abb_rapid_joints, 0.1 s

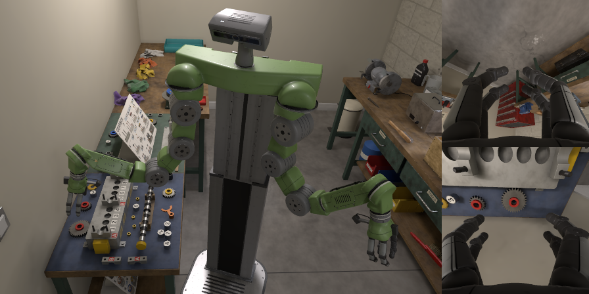R joints 64 6 18 93 130 133 44, 283 -614 982, 8 -20 -98, 92 39 0, 105, tips 18 -60 147, 18 60 147, -18 61 146, -18 -61 147. L joints 62 -10 48 102 108 162 18, 282 568 1123, 18 33 -93, -88 47 0, 23, tips 19 19 147, 18 -20 146, -18 -20 147, -18 20 147. Torso joints 838. Base. Camera 1090 209 2023, -79 -20 -58, -28 96 5
T_ROB_R: MoveAbsJ [63.6,6.1,18.5,93.0,130.2,132.7,44.4], vmax, fine, tool0;
T_ROB_R: g_MoveTo 104.7;
T_ROB_R: Set_thumb [18.5,-60.5,146.9];
T_ROB_R: Set_index [18.4,60.2,146.6];
T_ROB_R: Set_middle [-18.4,60.7,146.5];
T_ROB_R: Set_ring [-18.4,-60.6,146.6];
T_ROB_L: MoveAbsJ [61.7,-9.9,47.6,101.8,108.0,161.8,17.9], vmax, fine, tool0;
T_ROB_L: g_MoveTo 22.9;
T_ROB_L: Set_thumb [18.9,19.2,146.7];
T_ROB_L: Set_index [18.4,-19.7,146.4];
T_ROB_L: Set_middle [-18.4,-19.9,146.8];
T_ROB_L: Set_ring [-18.4,20.2,146.7];
Set_torso [837.7];
Set_base [0.0,0.0,0.0];

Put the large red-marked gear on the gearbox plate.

T_ROB_R: MoveAbsJ [64.3,11.9,12.0,84.7,136.2,123.7,51.2], vmax, fine, tool0;
T_ROB_R: g_MoveTo 104.6;
T_ROB_R: Set_thumb [18.5,-60.3,146.9];
T_ROB_R: Set_index [18.4,60.5,146.2];
T_ROB_R: Set_middle [-18.4,61.0,146.5];
T_ROB_R: Set_ring [-18.4,-60.8,146.8];
T_ROB_L: MoveAbsJ [61.7,-9.9,47.6,101.9,107.9,161.8,18.0], vmax, fine, tool0;
T_ROB_L: Set_thumb [18.9,19.0,146.3];
T_ROB_L: Set_index [18.4,-19.1,146.4];
T_ROB_L: Set_middle [-18.4,-19.8,146.9];
T_ROB_L: Set_ring [-18.4,20.5,146.7];
